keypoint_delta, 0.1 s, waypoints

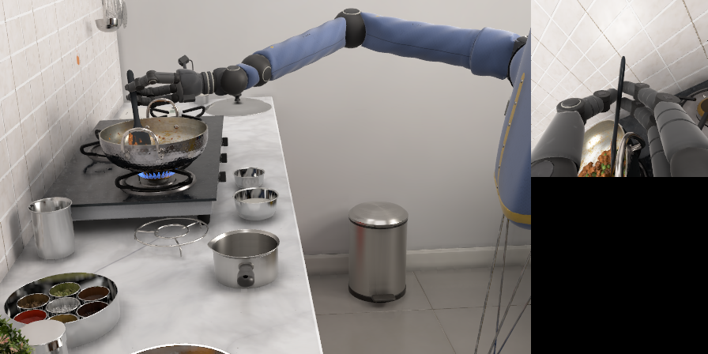R -353 374 1837, -97 1 -25, -18 68 71, 0, tips 0 -13 176, 15 11 177, -15 10 178. Base. Camera 658, -1 32 95, 100 4 0

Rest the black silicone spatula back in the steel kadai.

R499508506500495497499503502t500527485i500478489m500473485 B500500500
